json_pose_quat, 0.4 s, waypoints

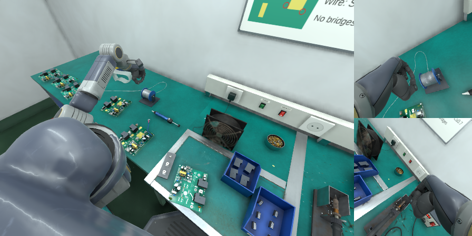R 409 -310 192, 19 8 -98, 89 41 20, 0, tips 21 44 80, 17 46 124, 6 43 74, -10 40 66, -22 39 60. L 521 587 128, 1 -1 -100, -97 -23 -1, 0, tips 17 -39 105, 19 -51 107, 7 -44 68, -10 -42 61, -21 -40 55. Base. Head 35 48. Camera 97 46 567, 55 38 -74, 57 -82 0
{"right": {"position": [0.409, -0.310, 0.192], "rotation": [0.056, 0.536, 0.838, 0.086], "gripper": 0.000, "thumb": [0.021, 0.044, 0.080], "index": [0.017, 0.046, 0.124], "middle": [0.006, 0.043, 0.074], "ring": [-0.010, 0.040, 0.066], "little": [-0.022, 0.039, 0.060]}, "left": {"position": [0.521, 0.587, 0.128], "rotation": [0.002, -0.783, 0.622, -0.008], "gripper": 0.000, "thumb": [0.017, -0.039, 0.105], "index": [0.019, -0.051, 0.107], "middle": [0.007, -0.044, 0.068], "ring": [-0.010, -0.042, 0.061], "little": [-0.021, -0.040, 0.055]}, "base": [0.000, 0.000, 0.000], "head": [0.611, 0.838]}

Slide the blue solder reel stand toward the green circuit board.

{"right": {"thumb": [0.021, 0.044, 0.081], "index": [0.017, 0.048, 0.124], "middle": [0.006, 0.043, 0.075], "ring": [-0.010, 0.040, 0.067], "little": [-0.023, 0.038, 0.060]}, "left": {"position": [0.539, 0.564, 0.133], "rotation": [-0.001, -0.732, 0.681, -0.002], "thumb": [0.017, -0.040, 0.105], "index": [0.020, -0.049, 0.106], "middle": [0.007, -0.044, 0.067]}, "head": [0.610, 0.839]}
